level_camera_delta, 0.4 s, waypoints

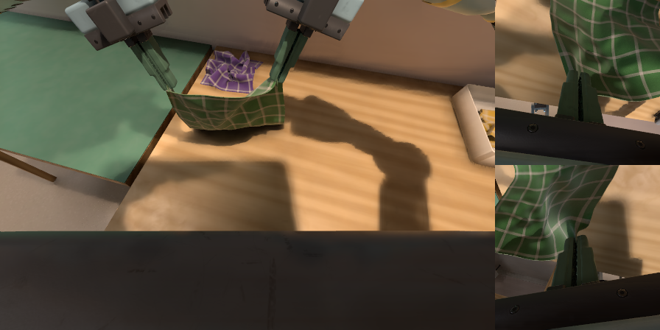R 53 204 284, -31 93 -19, 95 31 -3, 2. L -138 215 279, 29 94 -17, 96 -28 7, 2. Base. Head 0 62. Camera 1220, 0 88 47, 100 0 0

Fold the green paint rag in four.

R523440485486501500498 L519437486485500500498 B500500500
